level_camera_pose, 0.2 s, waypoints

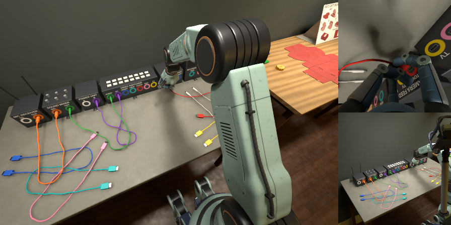R -5 543 604, -10 96 26, -43 -28 86, 14, tips 0 28 102, 8 -1 130, -8 -2 130. Base. Camera 589, 0 79 61, 100 0 0
R499636401490596526457472586014t500500500i500500500m500500500 B500500500

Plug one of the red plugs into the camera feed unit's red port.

R498636403488596525459472587011i487499491m515499490
